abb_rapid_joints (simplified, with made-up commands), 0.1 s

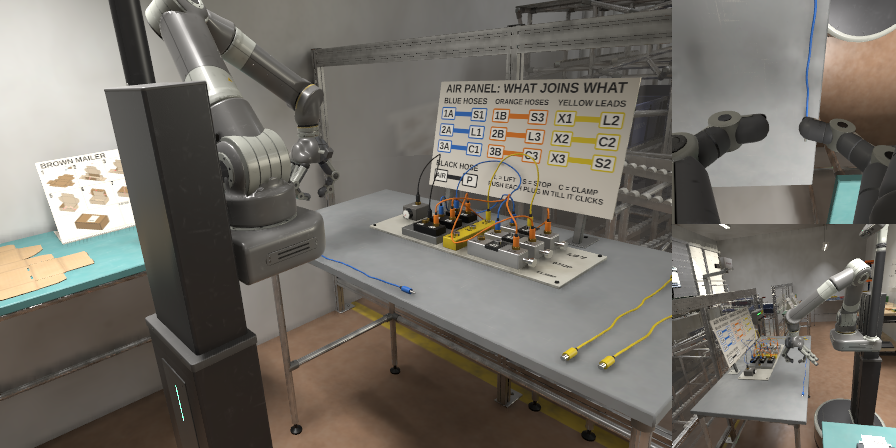R joints -94 40 -67 119 -117 -64 25, 407 294 147, -1 -1 -100, -99 10 1, 26, tips 0 -26 157, 30 123 158, 0 24 160, -30 125 157. Torso joints 809. Base. Camera -375 -801 521, 58 75 -32, 77 -63 -8
MoveAbsJ [-94.1,39.5,-66.9,118.7,-116.7,-64.1,25.0], v10, fine, tool0;
g_MoveTo 26.5;
Set_thumb [0.0,-25.8,157.5];
Set_index [30.3,123.4,158.2];
Set_middle [0.0,23.9,160.2];
Set_ring [-30.3,124.7,157.0];
Set_torso [809.1];
Set_base [0.0,0.0,0.0];

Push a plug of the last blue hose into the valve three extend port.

MoveAbsJ [-94.6,42.6,-62.0,116.9,-113.8,-62.0,25.9], v300, fine, tool0;
g_MoveTo 26.4;
Set_thumb [0.0,-25.7,157.5];
Set_index [30.3,125.1,156.6];
Set_middle [0.0,24.0,160.1];
Set_ring [-30.3,124.5,157.1];
